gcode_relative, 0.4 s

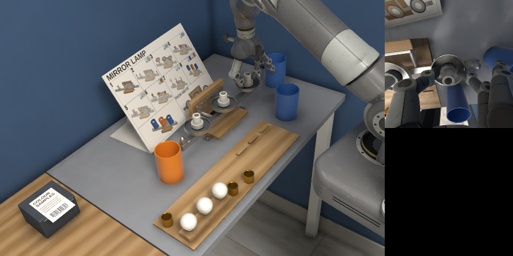R 668 -174 109, 0 -3 -100, -2 -100 3, 39, tips 0 -33 175, 30 108 170, 0 30 177, -30 100 175. Base. Camera -240 796 948, 62 -48 -62, -66 -74 -9

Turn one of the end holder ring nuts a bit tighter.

G91 G1 X0.0 Y0.0 Z0.0 A0.0 B0.0 C0.0 S22.2
M100 (thumb) 0.0 1.9 0.2
M100 (index) 0.0 8.4 -7.0
M100 (middle) 0.0 -7.1 0.2
M100 (ring) 0.0 13.2 -9.1
